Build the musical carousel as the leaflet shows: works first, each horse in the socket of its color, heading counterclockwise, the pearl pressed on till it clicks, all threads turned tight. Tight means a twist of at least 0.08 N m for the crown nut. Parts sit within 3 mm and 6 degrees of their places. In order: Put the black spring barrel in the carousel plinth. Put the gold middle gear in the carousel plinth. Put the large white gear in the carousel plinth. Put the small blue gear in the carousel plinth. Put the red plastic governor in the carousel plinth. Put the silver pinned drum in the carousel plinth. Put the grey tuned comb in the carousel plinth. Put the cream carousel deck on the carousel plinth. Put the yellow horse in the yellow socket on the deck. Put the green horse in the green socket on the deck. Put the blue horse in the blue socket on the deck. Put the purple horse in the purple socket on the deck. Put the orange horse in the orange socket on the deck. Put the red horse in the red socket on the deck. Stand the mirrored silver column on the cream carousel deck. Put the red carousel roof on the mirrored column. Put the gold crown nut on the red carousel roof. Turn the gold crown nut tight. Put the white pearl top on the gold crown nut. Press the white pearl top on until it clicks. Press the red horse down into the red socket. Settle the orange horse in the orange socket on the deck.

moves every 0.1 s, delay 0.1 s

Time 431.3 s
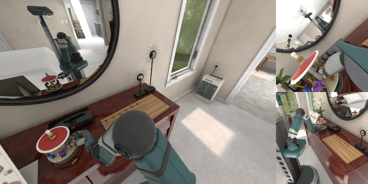C537 R409630319401503485485501599007t515532624i516562625m506544574e497551281

R516499502
R515500502500502500500
R512500502
R507499501500501500500
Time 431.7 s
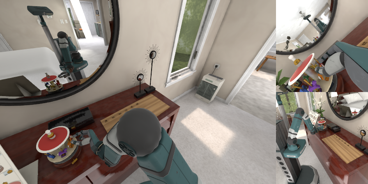C537 R415630320401504488488501599007t515532624i516562625m506544574e499549282

hold
hold
hold
R500500490497498497500t500504500i500495500
R500500480494496495500
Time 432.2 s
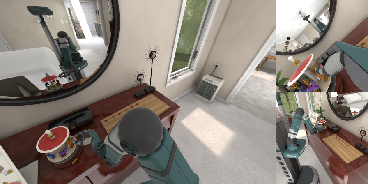C537 R416630321401504488488501599007t515532624i516562625m506544574e500549282

R500500476493496494500t500504500i500495500m500499501
R500501479493496494500t500504500i501494500
R500500487496498496500t500504500i501495500
R500499495499499498500t500504500i501494499
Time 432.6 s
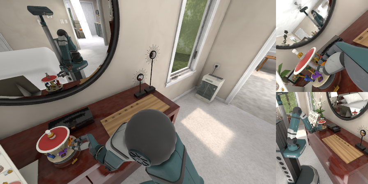C537 R416630312402510482483512598000t515536624i516556626m506543575e505544276

Rt500504500
Rt500504500i500498500
Rt500502500i500499500
Rt501505498i501495498m500500498
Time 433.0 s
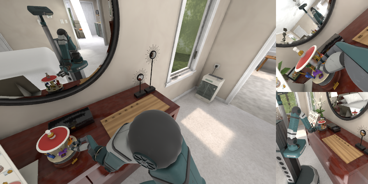C537 R416630310402512481483514598000t515539624i517552625m506543575e507543275

Rt501508498i502491497m500500497
Rt500505499i500498499m500500497
R497500499t500505499m500500498
R492500498500499500500t500504499i499501500m500501500
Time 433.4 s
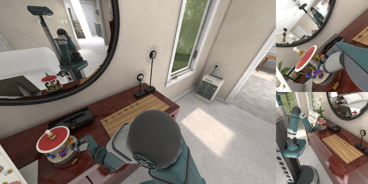C537 R416630310402512481483514598000t515539625i518549625m506543572e507543275

R488500497500498500500t500504499i500502501m500500501
R487500496500498500500m500500502
R488500497500498500500m500500502
R489500498t501507498i501496499m500500501
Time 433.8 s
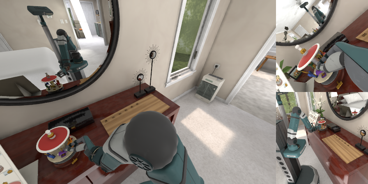C537 R412630309403511479481514597000t515539625i517551625m506544572e504544275

R491500498500499500500m500500498
R494499498500499500500m500500497
R495499499m500500497
R496500499t500504499i500497499m500500498
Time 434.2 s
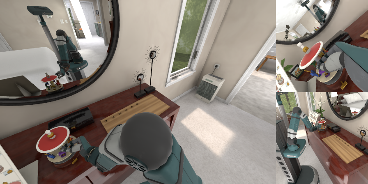C537 R408630308403511477479514597000t515541625i517552626m506544572e503545275

R496500500t500506498i500495498m500500498
R496500500m500500498
R496500500500500500500t501505499i500496499
R496499500t501502499i500501500m500500501
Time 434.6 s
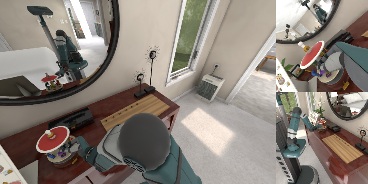C537 R406630308403511477478514597000t514540625i517550625m506544569e502546275

R496499500500500500500t502503499i500501500m500500503
R496500500t502505499i500499500m500500504
R496500500500500500500m500500503
R497499500t501506499i500498500m500500502
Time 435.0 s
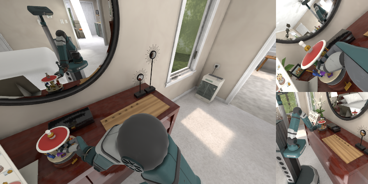C537 R404630308404511476478514597000t514539625i517550625m506543571e501546275

R498499500t501509498i501493498m500500499
Rm500500497
R502500500t501503499i500499500
R505500501t501504498i500498499m500500499
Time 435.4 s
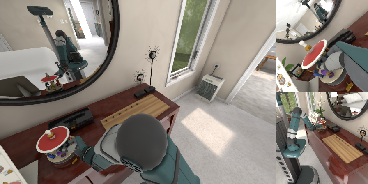C537 R403630308404511476477514596000t514542625i517550625m506544571e501546275

R508500502500501500500t502505498i501496499
R512500503500501500500
R516500503500502500500t502504499i500499500m500500502
R518500503500502500500t502508498i501495498m500500501
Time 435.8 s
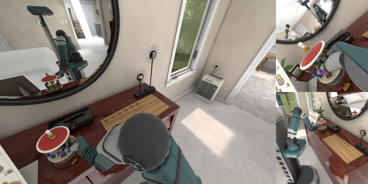C537 R406630309403512477479514597000t514540625i517551625m506544570e502546275

R517500504500502500500i501494498m500500499
R515499504500502500500t502507498i501495498m500500498
R511500502t501503499i499501500m500500499
R505500501m500500502
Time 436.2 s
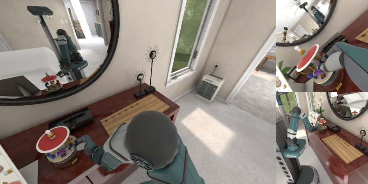C537 R413630310403512480482514597000t514540625i517550625m506544570e506544275

Rt501503499i500502500m500500503
Rt501503499m500500503
Rm500500502
hold
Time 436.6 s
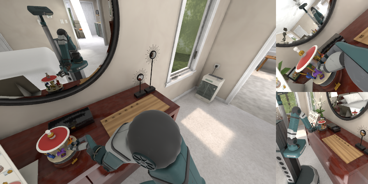C537 R415630311403512481483514597000t514539625i517550625m506543573e506543275

R500500500m500500501
hold
hold
Rt501503499
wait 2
Ri500502500
R500500499502500500500
R501500497505499498500
R502499494510497496500
R502498490518496493500
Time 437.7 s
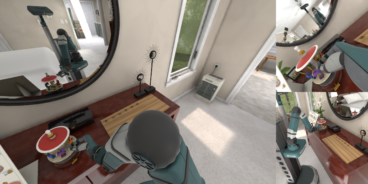C537 R415630310403513481482512598000t514539625i518550625m506543574e506543275

R502497487523494491500
R503497485526493490500
R503497484528493489500
R501498484528493490500
